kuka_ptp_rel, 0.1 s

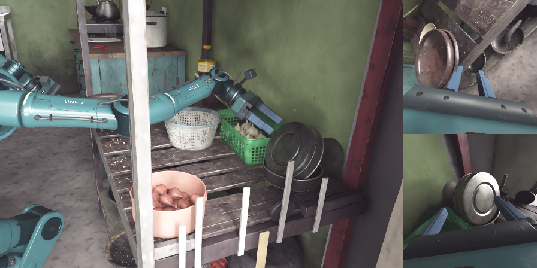R joints 74 63 -55 46 12 -80 -111, 460 -803 145, -7 -87 -48, -100 4 7, 110. L joints 109 14 -106 119 -123 55 14, 413 -90 88, 51 -45 -74, -78 14 -62, 34. Torso joints 53. Camera -415 -915 462, 86 33 -38, 36 -93 3

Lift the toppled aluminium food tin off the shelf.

R: PTP_REL {A1 -0.22, A2 -0.41, A3 0.09, A4 -2.19, A5 -0.13, A6 2.18, A7 0.35}
L: PTP_REL {A1 0.00, A2 -0.04, A3 -0.01, A4 -0.05, A5 0.04, A6 0.00, A7 -0.03}
